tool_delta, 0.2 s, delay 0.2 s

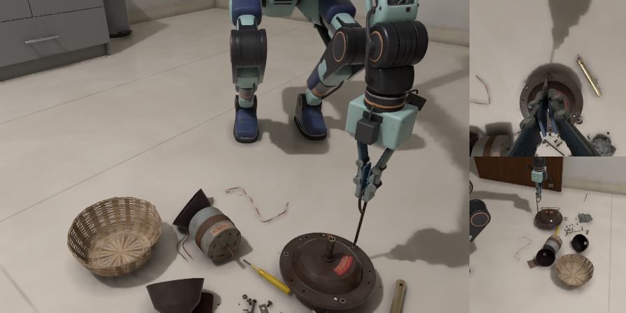R 254 425 567, 4 100 3, 68 0 -73, 4. Camera 636, 0 53 85, 100 0 0

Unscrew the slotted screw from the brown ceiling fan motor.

R503508502505500417496
